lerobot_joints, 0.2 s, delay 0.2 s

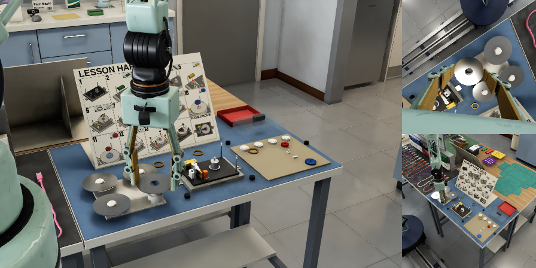R joints -20 52 132 -2 -4 -5, 555 190 66, 1 0 -100, -44 90 0, 93. Torso joints 288. Base. Camera -110 -517 665, 69 57 -44, 64 -77 0
{"j1.pos": -19.8, "j2.pos": 51.8, "j3.pos": 131.6, "j4.pos": -1.8, "j5.pos": -3.9, "j6.pos": -4.6, "grip.pos": 53, "t1.pos": 287.6, "forward.pos": 0.0, "left.pos": 0.0, "turn_left.pos": 0.0}

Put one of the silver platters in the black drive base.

{"j1.pos": -16.6, "j2.pos": 47.5, "j3.pos": 124.9, "j4.pos": 1.8, "j5.pos": 7.5, "j6.pos": -0.2, "grip.pos": 46, "t1.pos": 287.6, "forward.pos": 0.1, "left.pos": 0.0, "turn_left.pos": 0.0}
